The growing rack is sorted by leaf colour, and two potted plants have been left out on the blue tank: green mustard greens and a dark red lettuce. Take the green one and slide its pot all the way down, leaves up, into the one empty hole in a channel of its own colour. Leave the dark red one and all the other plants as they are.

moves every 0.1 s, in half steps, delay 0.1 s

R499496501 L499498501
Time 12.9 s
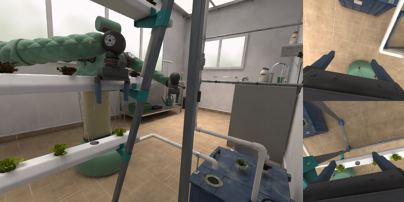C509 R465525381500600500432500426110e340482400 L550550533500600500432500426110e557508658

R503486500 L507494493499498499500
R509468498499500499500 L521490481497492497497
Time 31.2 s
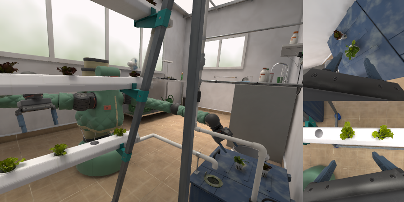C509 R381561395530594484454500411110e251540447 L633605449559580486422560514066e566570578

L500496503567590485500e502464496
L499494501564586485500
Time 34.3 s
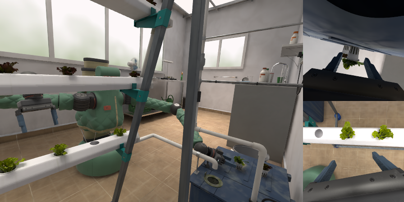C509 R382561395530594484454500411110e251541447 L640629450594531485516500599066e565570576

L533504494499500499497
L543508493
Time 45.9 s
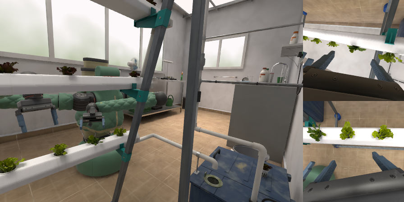C509 R381561395530594484454500411110e251541447 L419574438536530411593501538110e521537514

hold
hold
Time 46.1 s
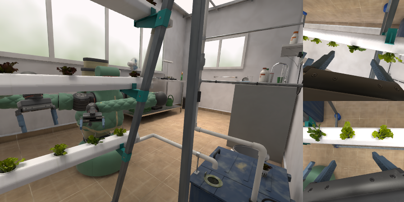C509 R381561395530594484454500411110e251541447 L419574438536530411593501538110e521537514

done
